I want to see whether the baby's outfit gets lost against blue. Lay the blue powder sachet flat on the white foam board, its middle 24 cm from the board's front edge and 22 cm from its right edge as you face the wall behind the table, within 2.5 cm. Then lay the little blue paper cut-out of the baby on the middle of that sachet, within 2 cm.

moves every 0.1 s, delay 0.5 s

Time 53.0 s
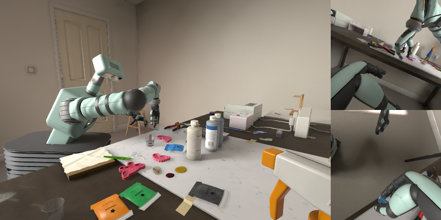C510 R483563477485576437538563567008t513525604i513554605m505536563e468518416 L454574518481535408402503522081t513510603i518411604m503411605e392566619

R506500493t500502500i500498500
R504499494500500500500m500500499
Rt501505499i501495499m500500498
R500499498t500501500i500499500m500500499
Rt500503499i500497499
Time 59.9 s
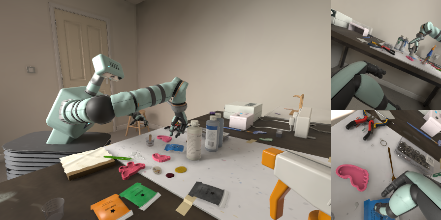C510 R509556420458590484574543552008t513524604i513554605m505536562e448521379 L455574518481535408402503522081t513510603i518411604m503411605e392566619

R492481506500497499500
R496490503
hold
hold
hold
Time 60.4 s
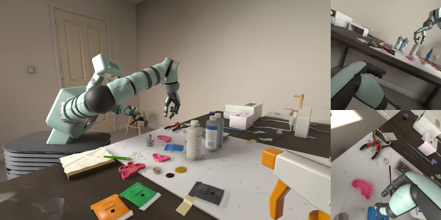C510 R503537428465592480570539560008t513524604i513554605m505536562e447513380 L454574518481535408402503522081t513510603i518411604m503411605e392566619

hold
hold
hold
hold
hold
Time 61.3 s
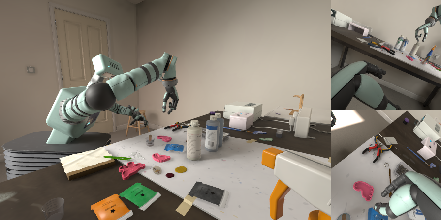C510 R502533429466592480569539561008t513524604i513554605m505536562e447511381 L454574518481535408402503522081t513510603i518411604m503411605e392566619

done
